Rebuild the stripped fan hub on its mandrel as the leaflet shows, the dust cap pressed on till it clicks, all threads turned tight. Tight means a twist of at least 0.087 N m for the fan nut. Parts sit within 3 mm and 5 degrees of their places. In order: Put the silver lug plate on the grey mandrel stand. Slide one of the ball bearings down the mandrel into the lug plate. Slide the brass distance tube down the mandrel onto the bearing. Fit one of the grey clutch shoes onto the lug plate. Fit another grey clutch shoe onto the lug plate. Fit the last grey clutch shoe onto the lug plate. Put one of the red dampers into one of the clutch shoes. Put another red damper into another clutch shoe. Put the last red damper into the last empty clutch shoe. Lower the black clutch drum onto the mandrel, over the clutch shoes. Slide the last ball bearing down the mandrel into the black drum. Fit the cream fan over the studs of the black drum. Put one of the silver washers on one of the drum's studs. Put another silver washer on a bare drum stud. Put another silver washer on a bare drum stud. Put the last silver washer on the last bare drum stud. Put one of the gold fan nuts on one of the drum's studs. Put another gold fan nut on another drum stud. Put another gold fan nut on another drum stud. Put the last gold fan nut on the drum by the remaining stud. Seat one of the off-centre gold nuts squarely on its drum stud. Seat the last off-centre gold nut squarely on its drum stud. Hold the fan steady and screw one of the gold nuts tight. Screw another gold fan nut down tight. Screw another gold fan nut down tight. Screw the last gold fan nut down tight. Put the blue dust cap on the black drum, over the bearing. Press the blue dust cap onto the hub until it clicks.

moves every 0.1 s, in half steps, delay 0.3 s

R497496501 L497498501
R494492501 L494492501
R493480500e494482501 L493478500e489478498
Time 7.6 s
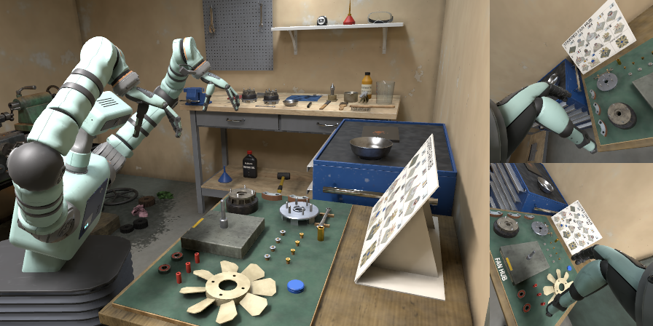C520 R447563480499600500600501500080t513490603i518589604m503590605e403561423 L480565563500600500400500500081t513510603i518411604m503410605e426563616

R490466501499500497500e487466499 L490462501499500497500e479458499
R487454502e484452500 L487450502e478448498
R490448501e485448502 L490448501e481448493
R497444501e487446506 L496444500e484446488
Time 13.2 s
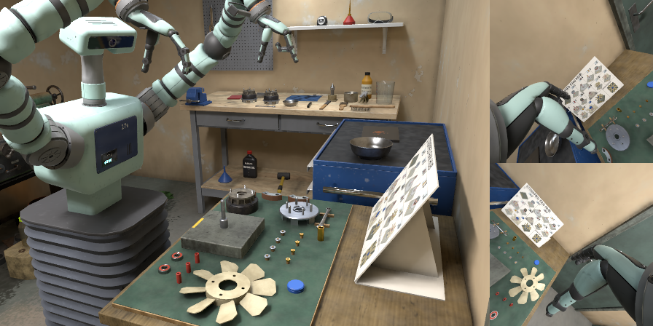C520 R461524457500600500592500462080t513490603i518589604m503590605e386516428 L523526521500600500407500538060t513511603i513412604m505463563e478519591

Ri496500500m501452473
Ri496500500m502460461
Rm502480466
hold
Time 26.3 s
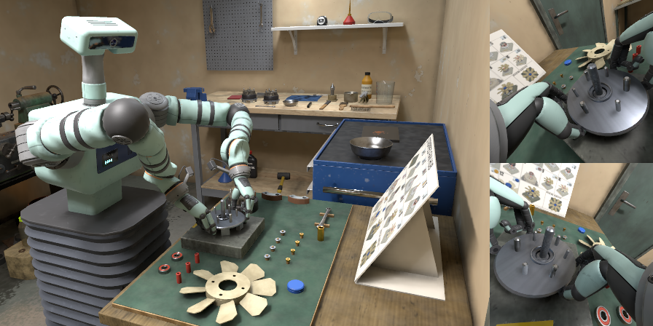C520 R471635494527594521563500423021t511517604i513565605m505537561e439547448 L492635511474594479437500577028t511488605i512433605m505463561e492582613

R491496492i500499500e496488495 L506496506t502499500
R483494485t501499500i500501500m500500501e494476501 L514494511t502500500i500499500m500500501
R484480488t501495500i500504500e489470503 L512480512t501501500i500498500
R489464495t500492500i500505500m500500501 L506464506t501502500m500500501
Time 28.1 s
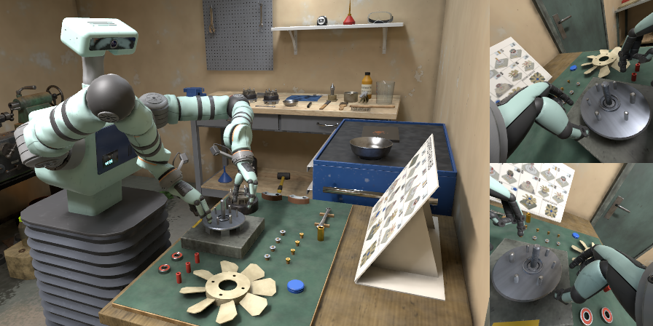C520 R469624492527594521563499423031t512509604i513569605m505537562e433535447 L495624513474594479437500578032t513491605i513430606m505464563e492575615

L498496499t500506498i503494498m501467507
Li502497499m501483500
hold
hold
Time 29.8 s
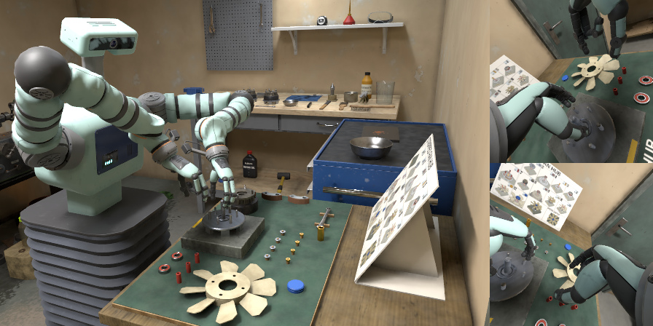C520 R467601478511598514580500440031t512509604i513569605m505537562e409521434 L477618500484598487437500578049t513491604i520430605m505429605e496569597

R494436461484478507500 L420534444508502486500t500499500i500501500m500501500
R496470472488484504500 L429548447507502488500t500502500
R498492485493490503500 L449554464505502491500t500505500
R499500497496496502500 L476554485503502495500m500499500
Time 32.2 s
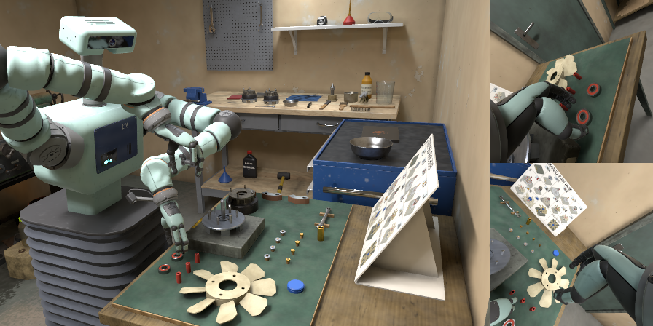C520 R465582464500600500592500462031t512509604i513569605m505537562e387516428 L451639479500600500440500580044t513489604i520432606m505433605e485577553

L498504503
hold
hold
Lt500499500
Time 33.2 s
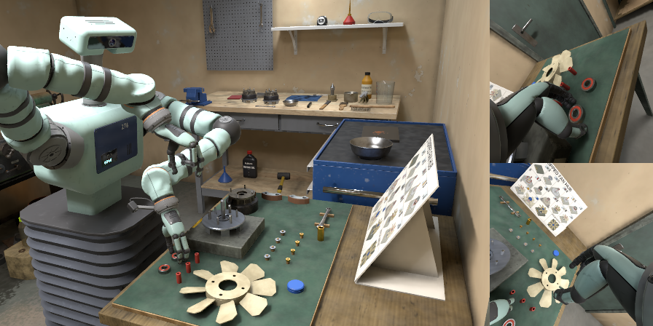C520 R465582464500600500592500462031t512509604i513569605m505537562e387516428 L451644479500600500439500579039t513486604i520433606m505435605e484581553

Lt500497500i500506499m500505500
Lt500501500m500499500
Li500506500m500499500
Li500504500
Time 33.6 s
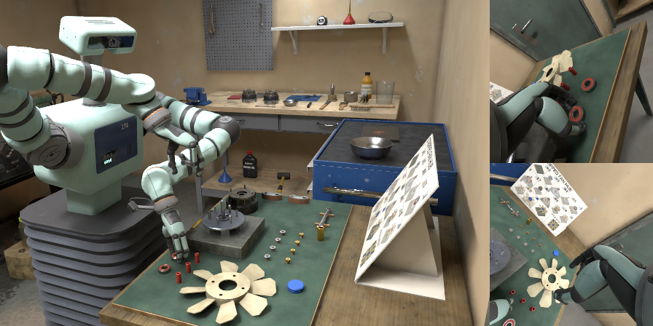C520 R465582464500600500592500462031t512509604i513569605m505537562e387516428 L451644479500600500439500579032t513482604i520435606m505440605e484581553

Li500504500
Li500506500
hold
Lt500496499i500502499m500502499
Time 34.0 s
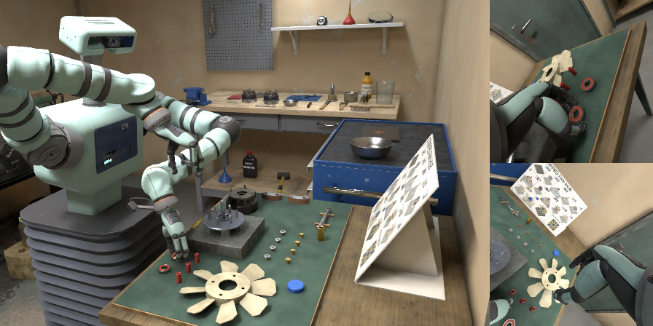C520 R465582464500600500592500462031t512509604i513569605m505537562e387516428 L451644479500600500439500579030t513482604i520440606m505440605e484581553

L498500503t501489498i499505498m500505498
Lt501484496i499507497m500508497
L498492503t501485497i499509498
L498482503
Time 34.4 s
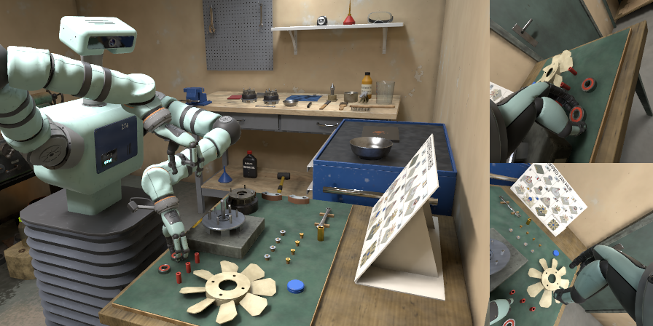C520 R465582464500600500592500462031t512509604i513569605m505537562e387516428 L451644479500600500439500579029t513482604i520441606m505441605e484581553

L505462508500498500500t501486497
L513444513500494500500e513456510
L528436524500486500500e518446520
L544436539500478500500
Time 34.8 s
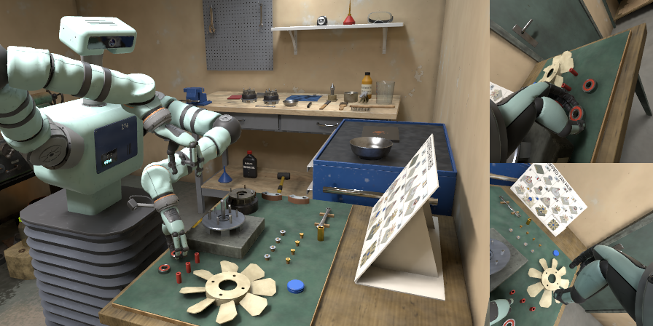C520 R465582464500600500592500462031t512509604i513569605m505537562e387516428 L451642480500600500439500579026t513480604i521443605m506442604e484580553

L553438547500472500500
L557438549500470500500
L558438547500470500500
L558438547502470501500
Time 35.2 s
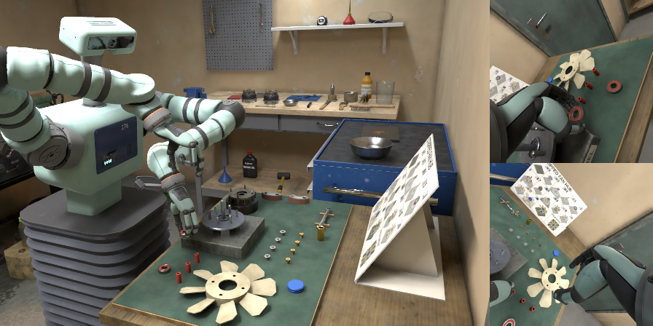C520 R465582464500600500592500462031t512509604i513569605m505537562e387516428 L459629486500600500429500571026t513480604i521443605m506442604e488570558

L557440549503470499500
L557442549501470498500
L548464541500476500500
L532498529502484501500
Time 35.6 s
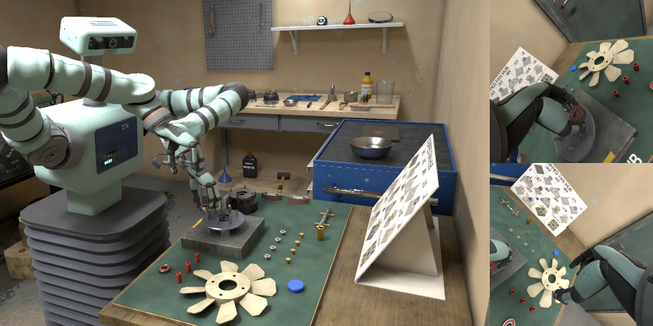C520 R465582464500600500592500462031t512509604i513569605m505537562e387516428 L472616496499600500415500553026t513480604i521443605m506442604e491557569

L517514515
L504510505501496498500
L499502502
hold
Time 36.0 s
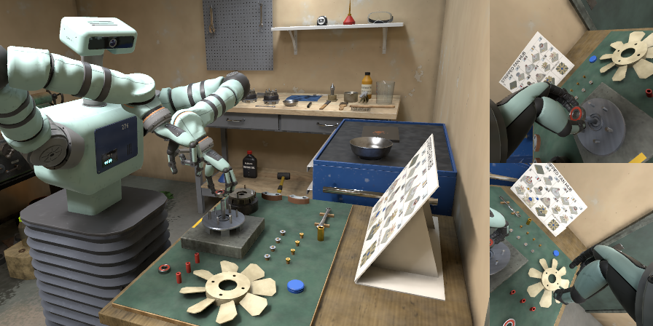C520 R465582464500600500592500462031t512509604i513569605m505537562e387516428 L481611503499600500408499539026t513480604i521443605m506442604e492551578

hold
hold
L499498502
L500502500
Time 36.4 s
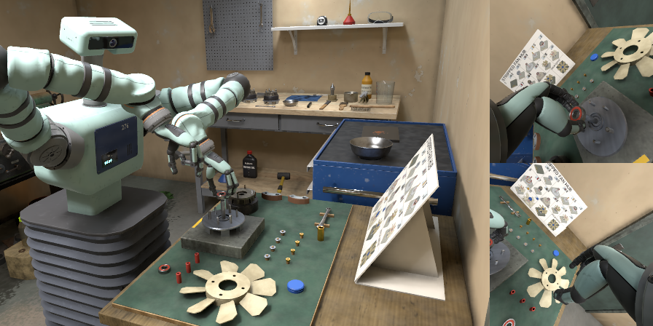C520 R465582464500600500592500462031t512509604i513569605m505537562e387516428 L481613503500600500408500538026t513480604i521443605m506442604e492551578

L500504500
L499506502
L499506502
L499508502
L498512503
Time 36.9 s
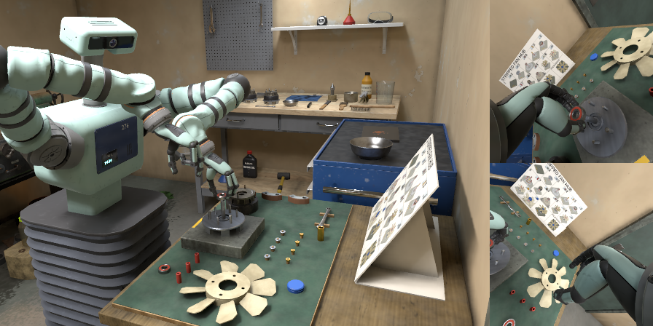C520 R465582464500600500592500462031t512509604i513569605m505537562e387516428 L482613503500600500408500538026t513480604i521443605m506442604e493552578

L498522503
L499536502
L497542501
L496538502
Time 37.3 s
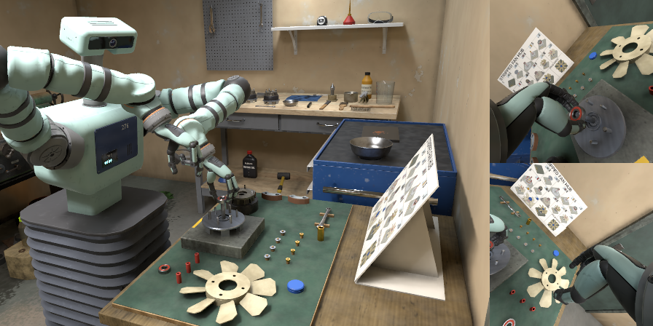C520 R465582464500600500592500462031t512509604i513569605m505537562e387516428 L482616503500600500408500538026t513480604i521443605m506442604e493554577

L498526503t502485496i498508498
L498512503
L498504503
hold
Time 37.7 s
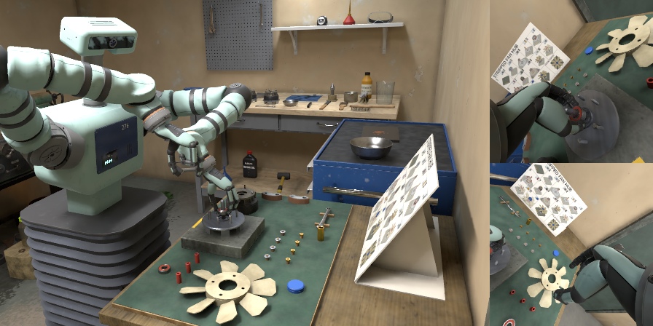C520 R465582464500600500592500462031t512509604i513569605m505537562e387516428 L482625503500600500408500538026t513480604i521443605m506442604e494560576

hold
hold
Lt501493498i499504499m500504499
Lt499500500i500501500m500501500
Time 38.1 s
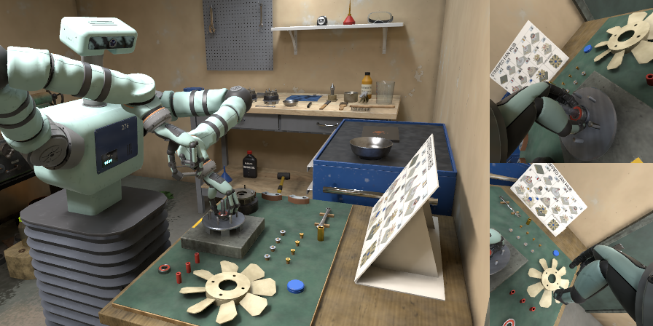C520 R465582464500600500592500462031t512509604i513569605m505537562e387516428 L482627503500600500408500538026t513480604i520442605m506442604e494562576

Lt500501500i500499500m500499500
Lt500501500i500498500m500498500
Lt500502500i500498500m500498500
Lt500503500i500498500m500497500
Lt500504500i500494500m500495500
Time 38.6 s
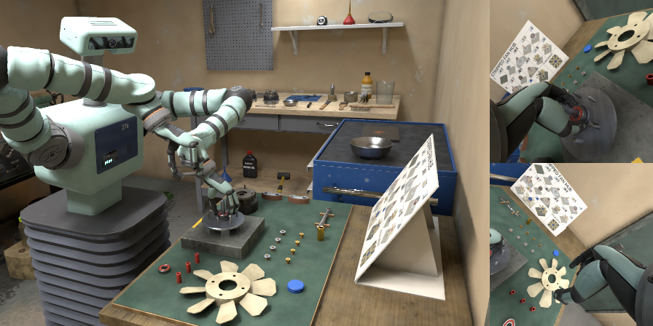C520 R465582464500600500592500462031t512509604i513569605m505537562e387516428 L482627503500600500408500538028t513482604i520441606m506441605e494562576

Lt500504500i500495500
hold
hold
L499492502
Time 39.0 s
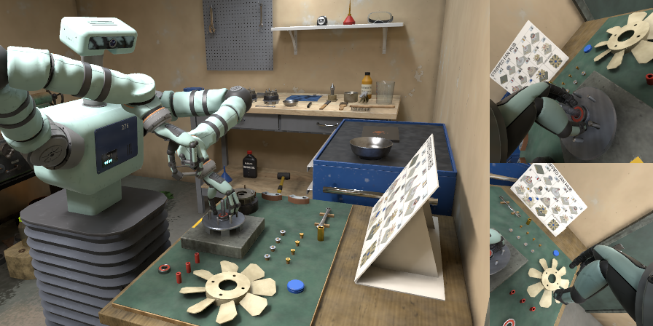C520 R465582464500600500592500462031t512509604i513569605m505537562e387516428 L481627503500600500408500538034t513484604i520438606m506437605e494562576

L499484502
L497482501
L497486501
hold
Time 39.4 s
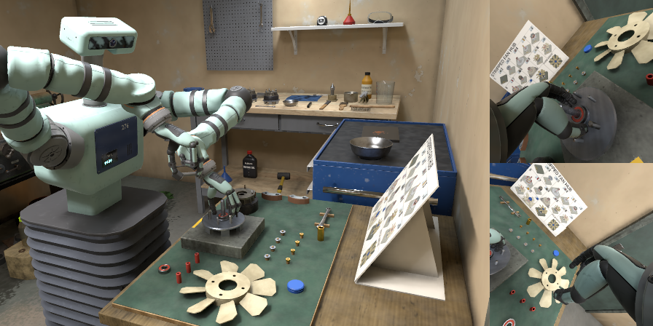C520 R465582464500600500592500462031t512509604i513569605m505537562e387516428 L482627503500600500408500538040t513487604i520434606m506435605e494561576

hold
hold
Lt500494500i500506500m500505500
Lt500488500i500512500m500511500
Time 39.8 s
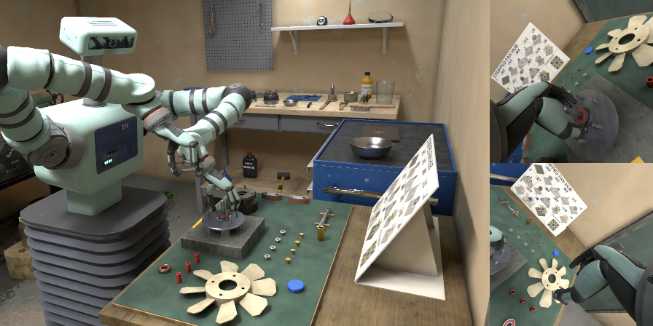C520 R465582464500600500592500462031t512509604i513569605m505537562e387516428 L481624503500600500408500538040t513487604i520434606m506435605e493560576

Li500512499m500511500
Lt500496500i499502500m500501500
Lt500501500i500502500m500501500
Lt499500500
Lt500495499i500504499m500505499
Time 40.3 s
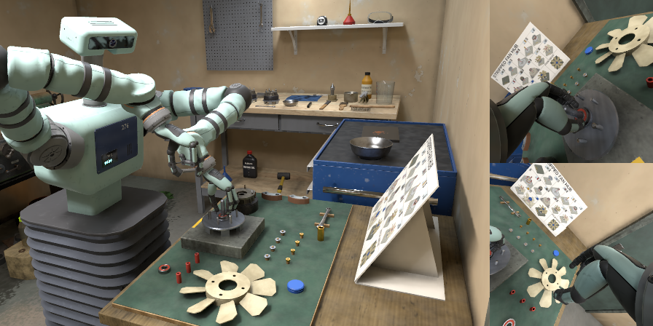C520 R465582464500600500592500462031t512509604i513569605m505537562e387516428 L481624503500600500408500538020t513477604i520445605m506445605e493560576

Lt500499500i500502500m500502500
Lt500498500i500502500
Lt501493498i499504499m499503499
Lt500501500i500501500m499500500
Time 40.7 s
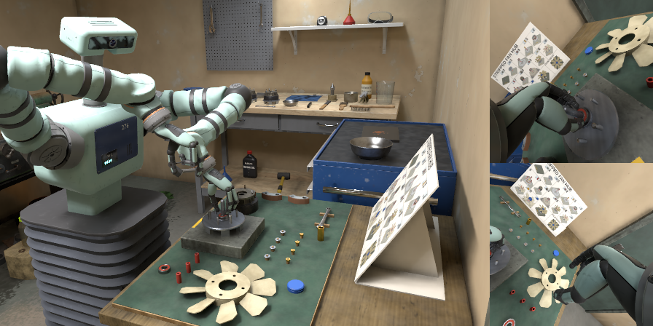C520 R465582464500600500592500462031t512509604i513569605m505537562e387516428 L481624503500600500408500538017t513475604i520447605m506446605e493560576

Lt500496499i500502499m500503499
L498500503t499503502i500498501m500500501
L498504503t500499500i500501500m500501500
L499508502t501494498i499502499m500503499
L499508502t500501500i500499500m500499500
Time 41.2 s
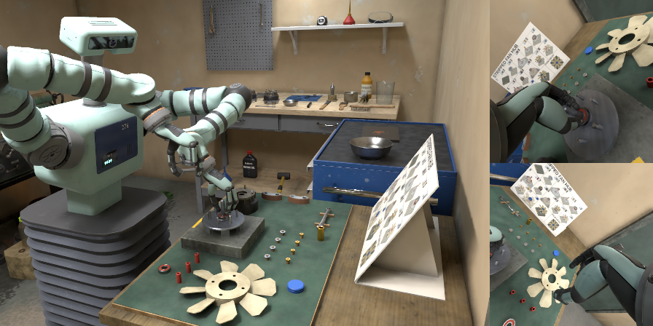C520 R465582464500600500592500462031t512509604i513569605m505537562e387516428 L481624503500600500408500538013t513473603i520449605m505447604e493560576

L499506502
Li501497501
Lt499505502i501496501
R499498502 Lt499505502i501496501m500499501
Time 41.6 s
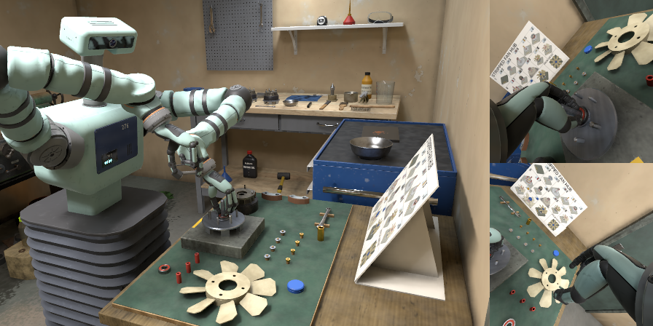C520 R465582464500600500592500462031t512509604i513569605m505537562e387516428 L481626503500600500408500538009t513471603i519450604m505449604e494561576

L499504502500502500500t499506502i501495501
L498504503t499506501
Lt499507501
L498494503t499512501i500494500m500495500
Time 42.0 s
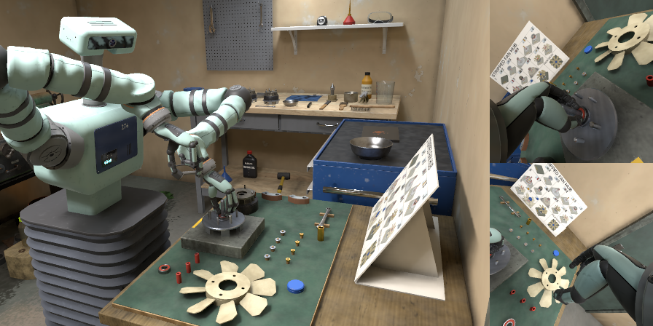C520 R465582464500600500592500462031t512509604i513569605m505537562e387516428 L482626503500600500408500538012t513472604i520448605m505447605e494561576

L498476503t499513501i500497500m501494500
L499444502t500505500
L498416503t500498500i500501500m500499500
L518422502500504500500
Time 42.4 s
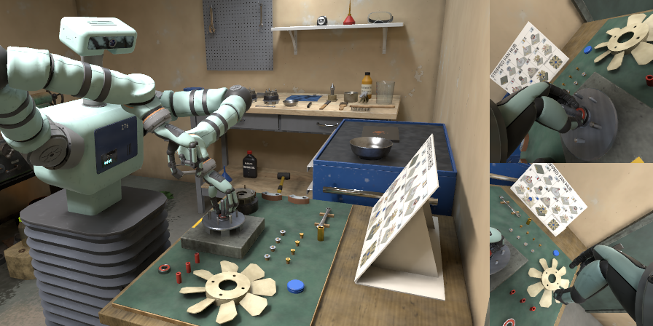C520 R465582464500600500592500462031t512509604i513569605m505537562e387516428 L482626503500600500408500539019t512477605i520444605m505446605e494561576

L553452495500512500500
L582486492500518500500
L596510493500522500500
L600520493498522499500
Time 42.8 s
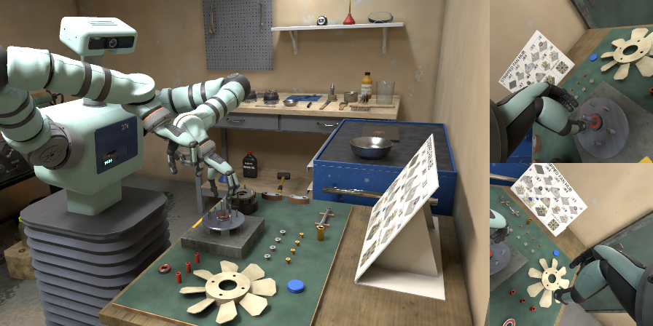C520 R465582464500600500592500462031t512509604i513569605m505537562e387516428 L483612503500600500408500540026t512480605i520443605m506442605e493551579

L599522492498522499500
L597524491498524499500
L597524491498524499500
L600524491498522499500
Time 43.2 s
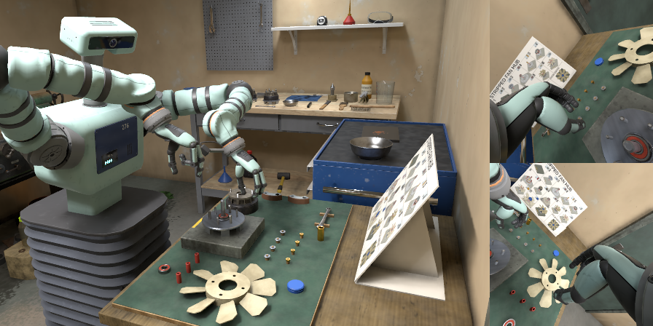C520 R465582464500600500592500462031t512509604i513569605m505537562e387516428 L504612501499600500416499554024t512479605i520443605m505443605e495560587

L600524491497522498500
L597526491497522498500
L597530491499522497500
L575538492499518497500
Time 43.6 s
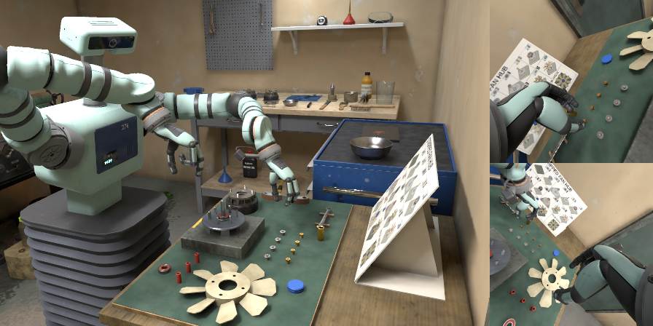C520 R465582464500600500592500462031t512509604i513569605m505537562e387516428 L526618499498600501427498568024t512479605i520443605m505443605e496569588

L540548496
L514538499498502496500
L502520501
hold
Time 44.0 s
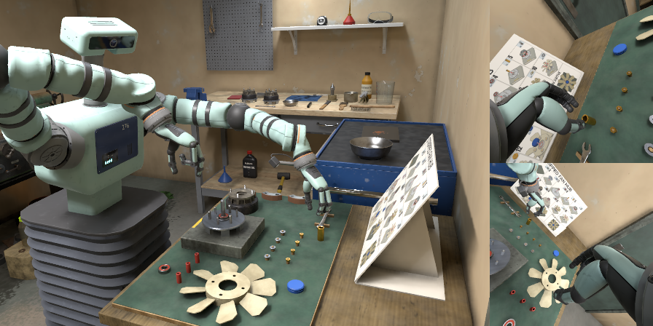C520 R465582464500600500592500462031t512509604i513569605m505537562e387516428 L546625496498600501438498579024t512479605i520443605m505443605e494577578

hold
L497498501500500500500
hold
hold
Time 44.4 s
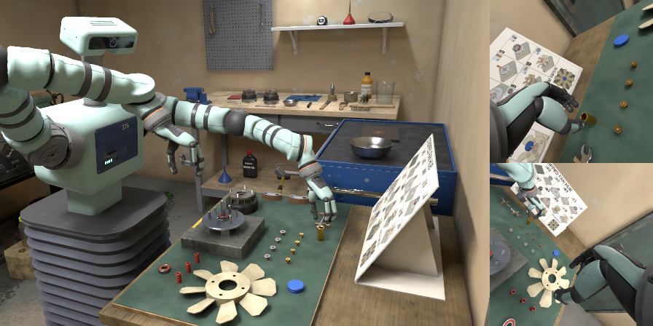C520 R465582464500600500592500462031t512509604i513569605m505537562e387516428 L548631496500600500439500579024t512479605i520443605m505443605e493580576

hold
hold
L496496502
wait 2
L496508502t500502499i500497500m500498500
L496520502t500503499i500496500m500497500
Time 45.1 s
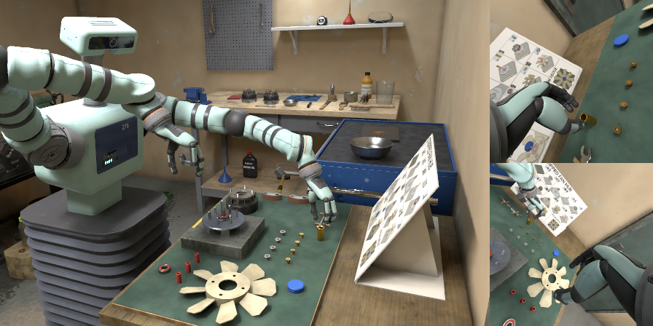C520 R465582464500600500592500462031t512509604i513569605m505537562e387516428 L548631496500600500439500579024t512479605i520443605m505443605e493581576

L498524503
L498520503
L497512501
L497508501
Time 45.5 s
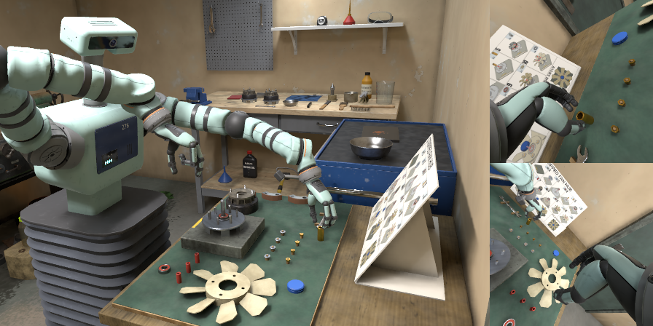C520 R465582464500600500592500462031t512509604i513569605m505537562e387516428 L548634496499600500439500579028t512481604i520440605m505440605e493582575

hold
L498500503
hold
hold
